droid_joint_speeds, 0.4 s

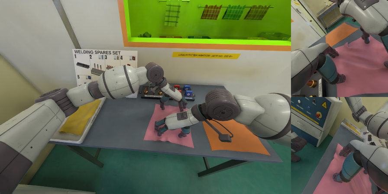R joints 103 65 -83 138 86 -52 -17, 465 -102 20, 1 1 -100, 6 100 1, 85, tips 21 15 153, 29 117 156, 6 124 155. L joints 99 28 -71 106 85 -68 -22, 626 -107 20, -3 1 -100, 5 100 1, 93, tips 22 -21 153, 30 -133 152, 6 -136 153. Torso joints 333. Base. Head 5 45. Camera 245 7 485, 71 6 -71, 9 -100 0

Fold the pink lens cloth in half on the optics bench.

[0.01, 0.00, 0.01, 0.00, 0.01, -0.01, 0.00, 0.24, 0.000, 0.000, 0.000, -0.001, 0.010, -0.002, 0.000, 0.000, 0.000, 0.01, 0.00, 0.00, 0.01, 0.00, -0.01, 0.01, 0.23, 0.000, 0.000, 0.000, 0.000, 0.000, 0.000, -0.003, 0.007, 0.007, 0.000, 0.000, 0.000, 0.000, 0.00, 0.00]
